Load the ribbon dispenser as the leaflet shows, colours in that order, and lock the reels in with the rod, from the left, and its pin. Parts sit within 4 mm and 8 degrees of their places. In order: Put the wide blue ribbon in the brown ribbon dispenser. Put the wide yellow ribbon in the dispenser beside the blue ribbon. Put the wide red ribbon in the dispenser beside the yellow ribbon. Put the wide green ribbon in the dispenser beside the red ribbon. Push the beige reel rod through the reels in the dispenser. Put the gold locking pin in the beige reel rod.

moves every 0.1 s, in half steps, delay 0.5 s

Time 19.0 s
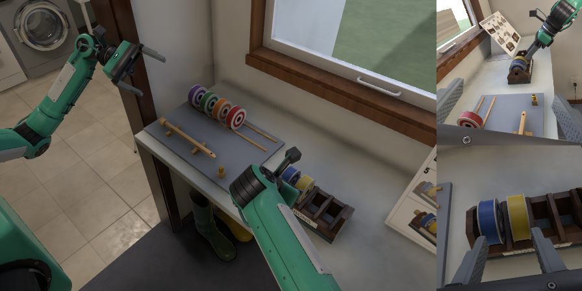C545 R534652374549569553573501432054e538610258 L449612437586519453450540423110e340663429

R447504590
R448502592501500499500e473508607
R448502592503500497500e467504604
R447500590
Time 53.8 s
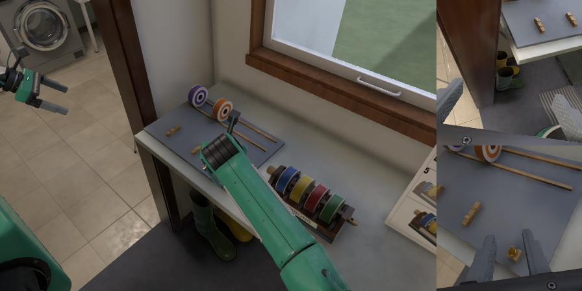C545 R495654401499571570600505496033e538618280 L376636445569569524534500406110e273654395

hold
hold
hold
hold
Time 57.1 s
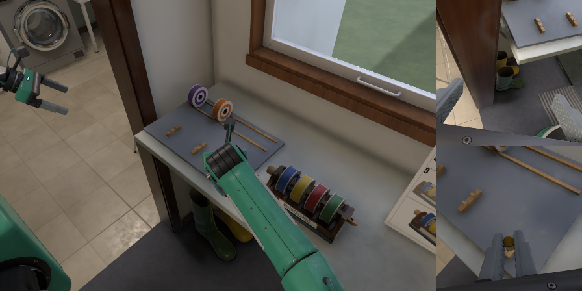C545 R499655398494571570600500509013e539616273 L376637445569569524534500406110e273654395

R584482447500476500500
R585480445500474500500
R584480447500474500500
R584482447500474500500
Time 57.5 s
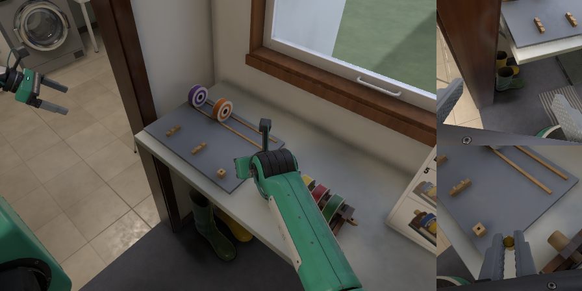C545 R518650387481571568597500526013e538610257 L377636445569569524534500406110e273654396

R585482448499474499500
R585482448500476497500e504492510
R584482447501476499500
R584480447500476500500
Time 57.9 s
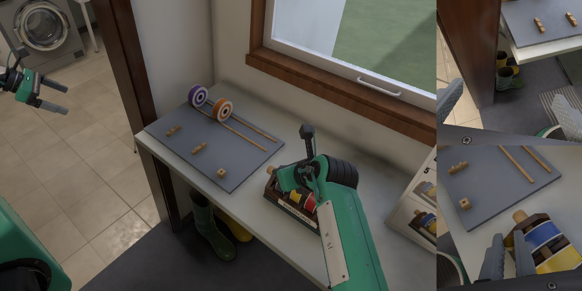C545 R536647376469571564590501543013e537610249 L377636445569569524534500406110e273654396

R582484448499476499500
R575498452499478499500
R565514458499480499500
R540536475499488499500
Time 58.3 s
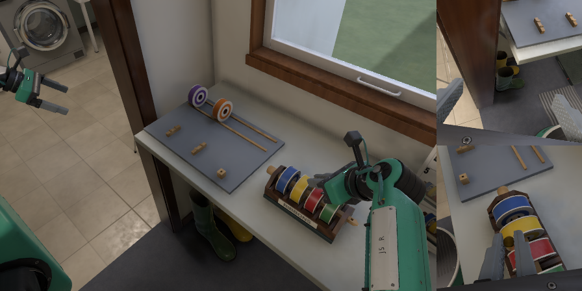C545 R554643365458570557581500559013e537609249 L377636445568569524534500406110e273654396

R516550491499494499500
R502552496
R499540499
R497520500
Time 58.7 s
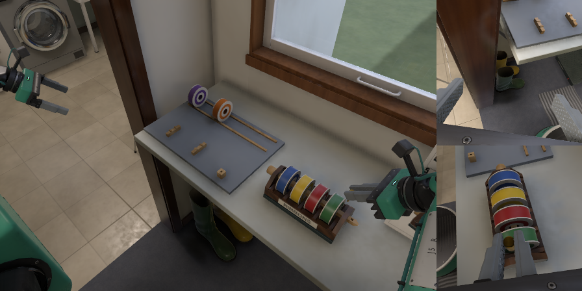C545 R571643355449570550570500571013e538609256 L377636445568569525534500406110e273654396

hold
hold
R499498499
hold
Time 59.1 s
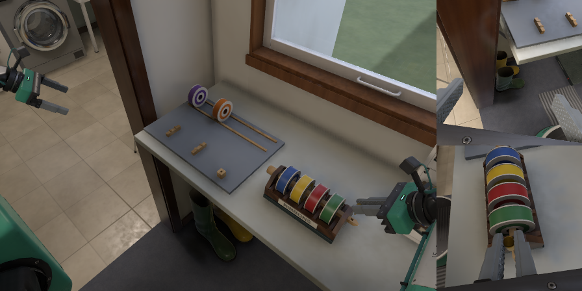C545 R573653354448571548568500573013e538612259 L377636445568569524534500406110e273654396

R499506499
R500512500
R500516500
R500516500
R499518499
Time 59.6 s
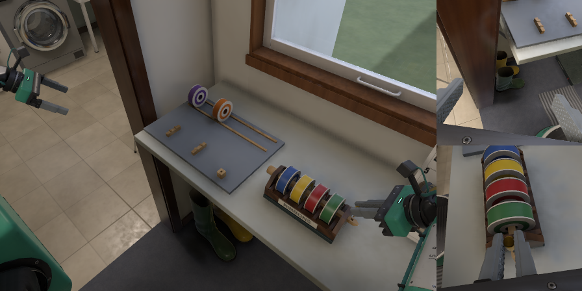C545 R573654354448571548568500573013e538613259 L377636445568569524534500406110e273654396

R499518499
R499520499
R499518499
R497510497
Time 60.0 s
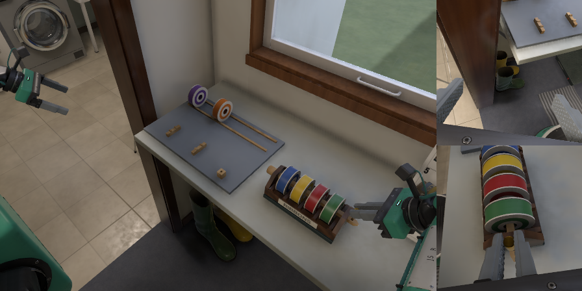C545 R574657354448571548568500573013e538614259 L377636445568569524534500406110e273654396

R497502497
hold
R499498499
R499498499500500500513
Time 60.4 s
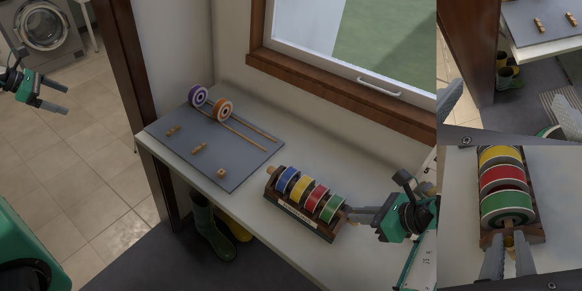C545 R574662354448571548568500573013e538616260 L377636445568569524534500406110e273654396

hold
hold
hold
R499496499
R503488495
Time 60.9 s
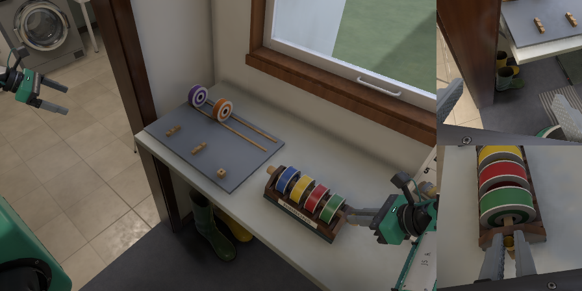C545 R574662354448571548568500573013e538616260 L377636445568569525534500406110e273654396

R509474489e503484503
R520452480
R527432470500500500540
R533424465500500500540
R535420464500500500536
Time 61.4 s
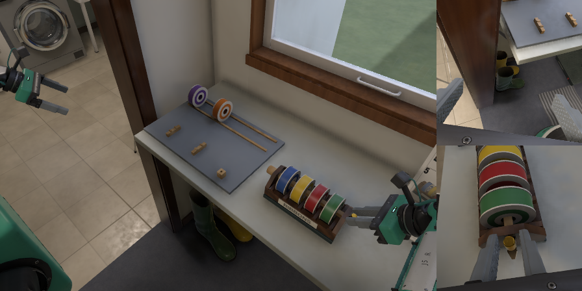C545 R574662354448571548568500573026e538616260 L377636445568569524534500406110e273654396

R532420466
R529426469
R521444476
R514464485
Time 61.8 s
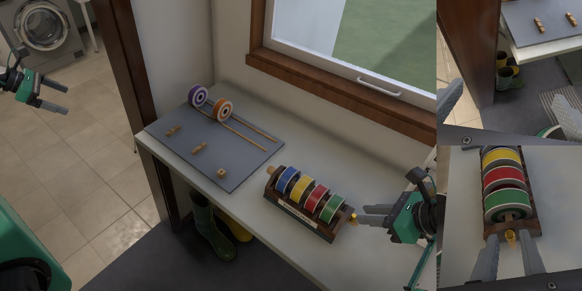C545 R579651349448571548568501573044e539610259 L377636445568569524534500406110e273654395

R506482492
hold
hold
hold
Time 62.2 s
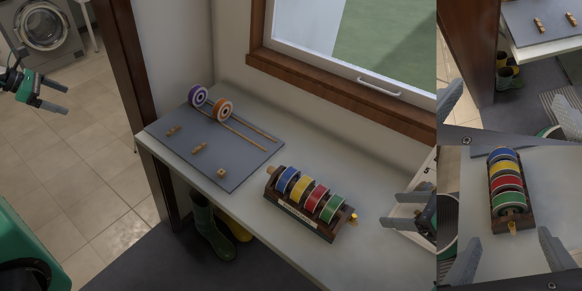C545 R586636342448571548569500573070e539604261 L377636445568569525534500406110e273654395

hold
hold
R494498500
hold
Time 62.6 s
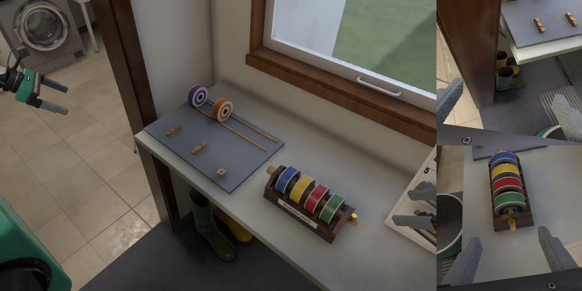C545 R588633341448571548568501573070e539604262 L377636445568569525534500406110e273654395

hold
hold
hold
hold
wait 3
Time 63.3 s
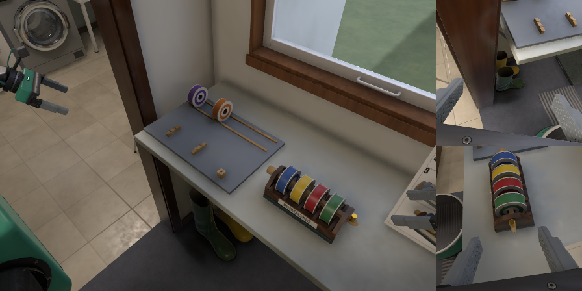C545 R587633341448571548568501573070e539604261 L377636445568569525534500406110e273654395

hold
hold
hold
hold
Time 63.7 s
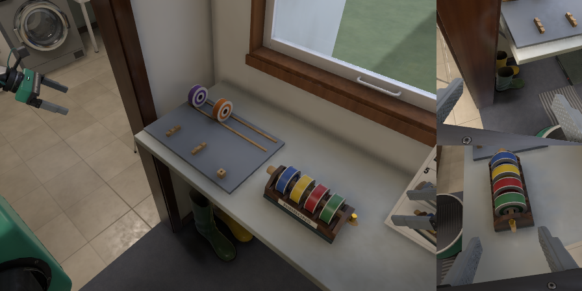C545 R587633341448571548568501573070e539604261 L377636445568569524534500406110e273654395

hold
hold
hold
hold
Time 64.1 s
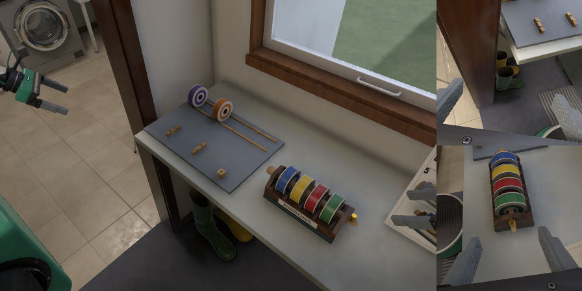C545 R587633341448571548568501573070e539604261 L377636445568569524534500406110e273654395

done
